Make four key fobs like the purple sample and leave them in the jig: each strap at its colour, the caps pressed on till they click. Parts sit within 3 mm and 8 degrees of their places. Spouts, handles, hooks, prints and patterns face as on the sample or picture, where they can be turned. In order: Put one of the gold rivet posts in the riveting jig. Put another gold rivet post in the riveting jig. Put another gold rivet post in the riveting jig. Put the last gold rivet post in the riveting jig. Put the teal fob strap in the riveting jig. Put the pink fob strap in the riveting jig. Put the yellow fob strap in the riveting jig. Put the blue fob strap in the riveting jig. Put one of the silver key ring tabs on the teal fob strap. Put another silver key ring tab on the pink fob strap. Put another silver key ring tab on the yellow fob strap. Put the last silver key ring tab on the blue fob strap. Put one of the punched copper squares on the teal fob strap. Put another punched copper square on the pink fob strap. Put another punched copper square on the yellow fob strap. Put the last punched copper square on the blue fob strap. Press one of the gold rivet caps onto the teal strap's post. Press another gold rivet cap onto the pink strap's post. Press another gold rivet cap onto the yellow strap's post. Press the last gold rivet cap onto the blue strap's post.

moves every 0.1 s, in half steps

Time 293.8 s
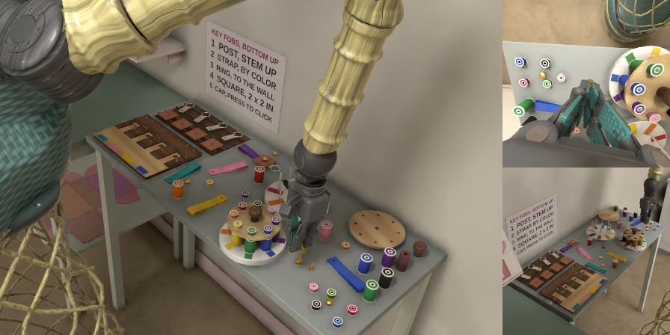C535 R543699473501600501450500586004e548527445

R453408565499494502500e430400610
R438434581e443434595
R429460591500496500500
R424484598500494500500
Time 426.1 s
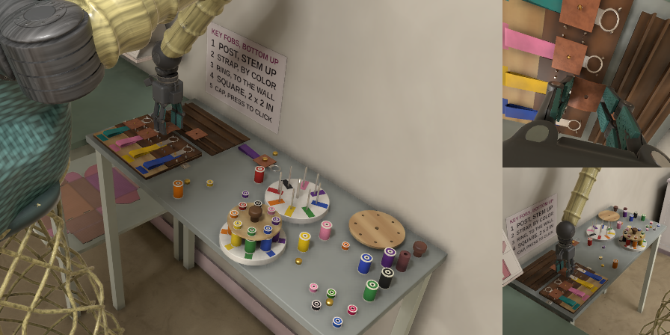C535 R449712605500600501572499569052e502563547

R473514431
R487518461
R495518484
hold
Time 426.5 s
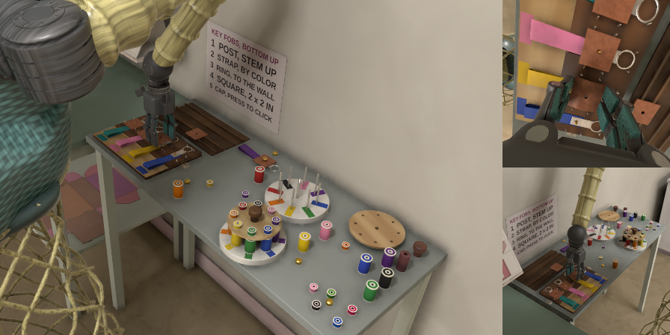C535 R445715595500600501573499569052e500562548

hold
hold
hold
hold
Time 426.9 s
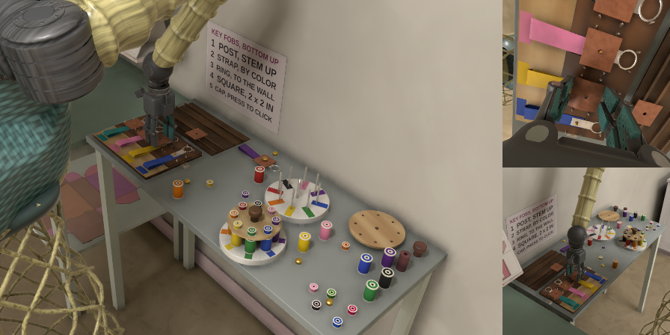C535 R445716595500600500573500569052e500562548

hold
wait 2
R500502500
R502506501
R502508501500498500500
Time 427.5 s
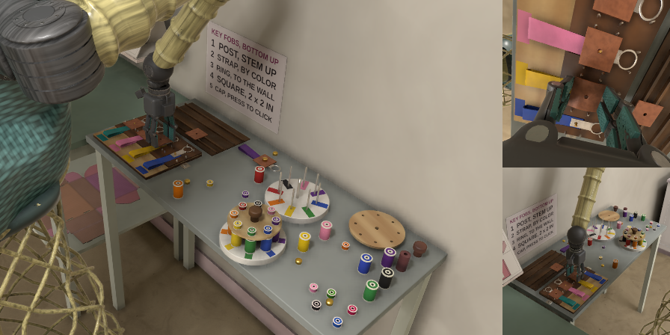C535 R445717595500600500573500569052e500563548

R500510500
R498510499
R498508499
R500506500
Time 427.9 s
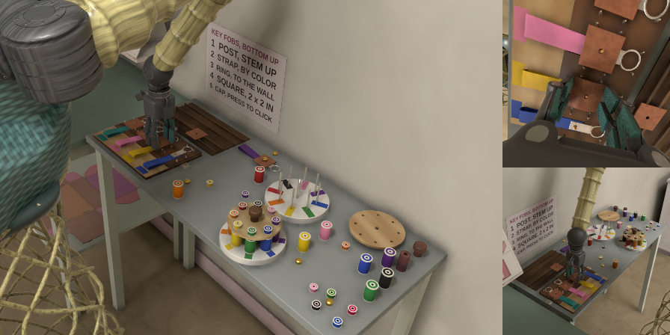C535 R445719595500600500572500569052e500564548

R500502500
hold
hold
R500502500500500500507
hold
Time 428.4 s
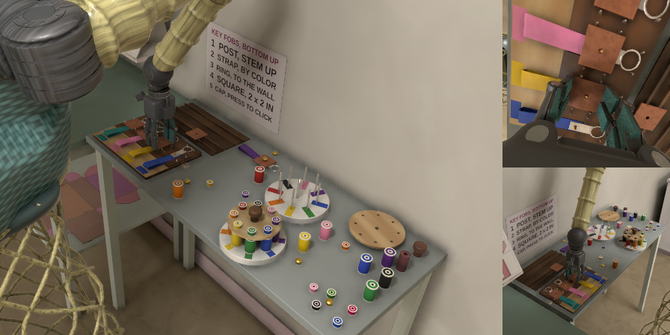C535 R445719595500600501572499569058e500564548

hold
hold
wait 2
R500490500
R502480501499500502504
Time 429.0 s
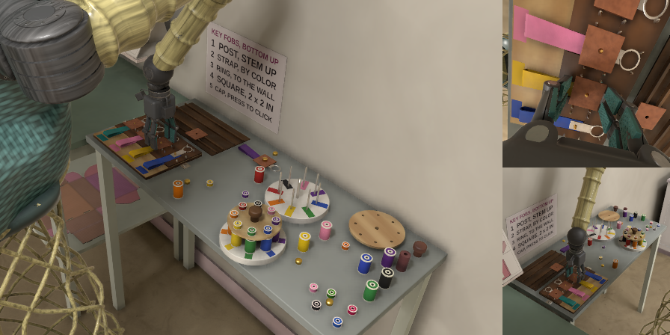C535 R445717596500600500572500569059e500564548

R508464506
R521454515
R546460536
R569474555
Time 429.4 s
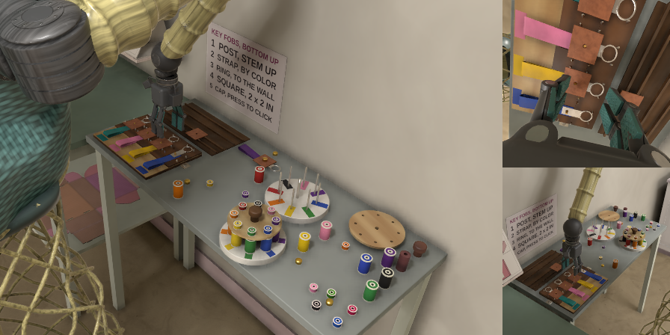C535 R452709601500600500572500569063e505560544

R580490563
R583500563e529526484
R568508552501498498500e519528491
R551512539501498498500e512530497
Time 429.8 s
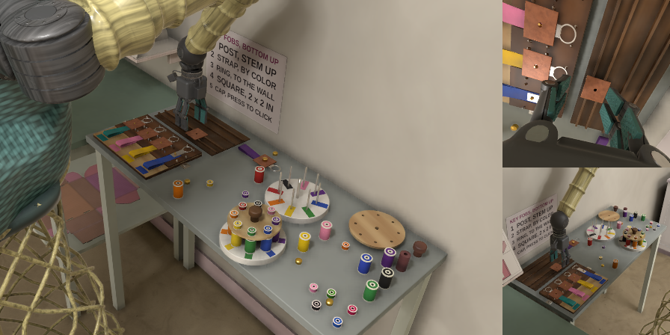C535 R468709613500600500571500570063e512566540

R528516523
R513518509
hold
hold
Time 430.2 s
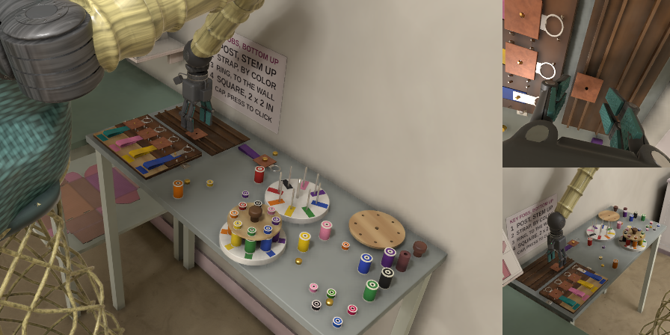C535 R471712615500600500572500570063e513570540

hold
hold
hold
hold
hold
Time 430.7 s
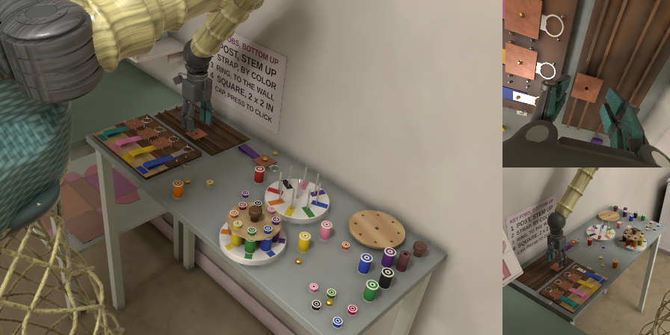C535 R471712615500600500572500570063e513570540

R500508500
R500518500500502500500
R500530500
R500536500
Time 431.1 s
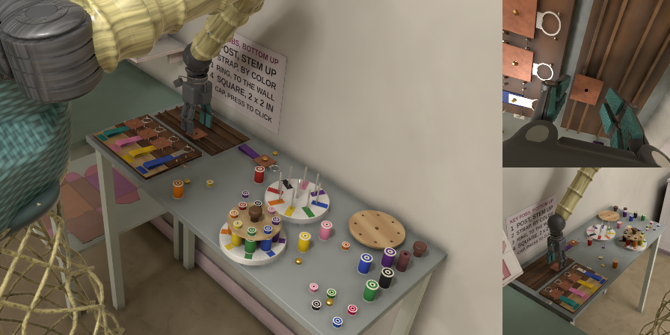C535 R471716615500600500572500569063e512572541

R500530500
R500518500
R498508499
R498502499
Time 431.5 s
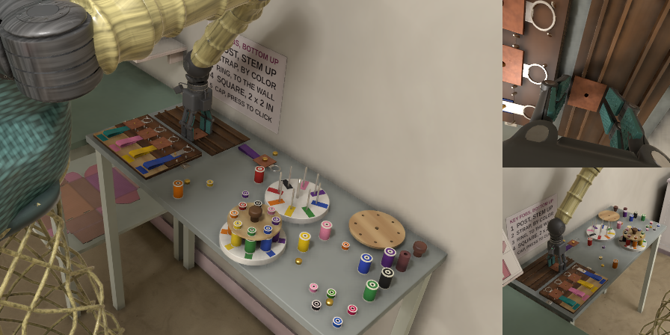C535 R471720615500600500572500569063e512576542

hold
R500498500500500500489
hold
hold
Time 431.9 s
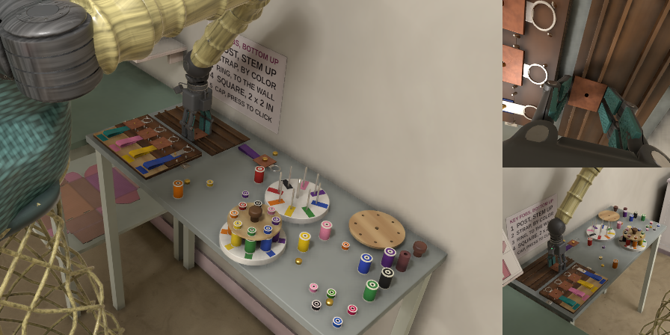C535 R471720615500600500572500569053e512576542

hold
hold
hold
R499490502
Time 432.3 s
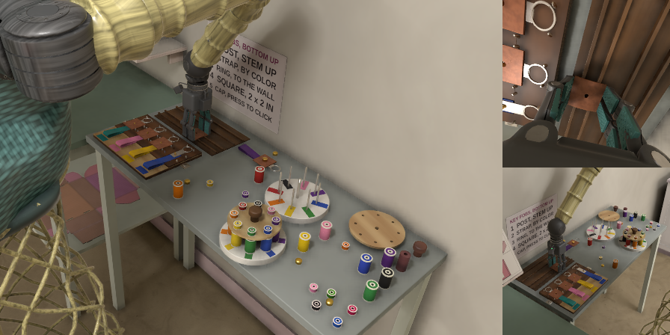C535 R471720615500600500572500569053e512576542

R498480499
R493468485
R486462465
R474466437
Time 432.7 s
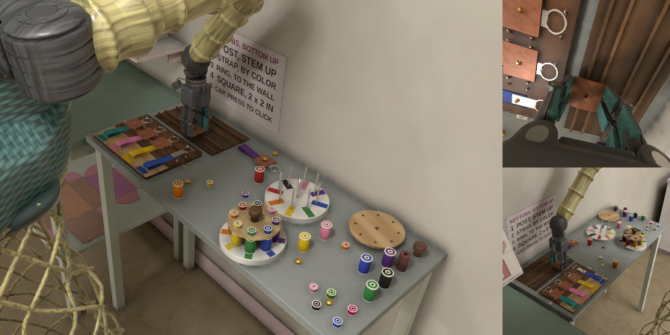C535 R470714612500600500572500569053e513570540

R464480410e497438490
R458494398e491446496
R457500399
R465508415
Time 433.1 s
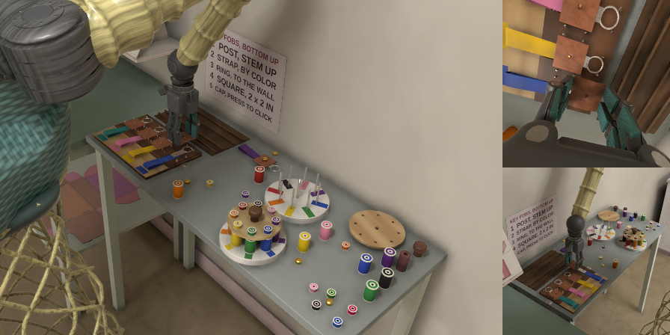C535 R462712592500600501572499569053e511558539

R474514434
R484518461
R493518483
R498512496
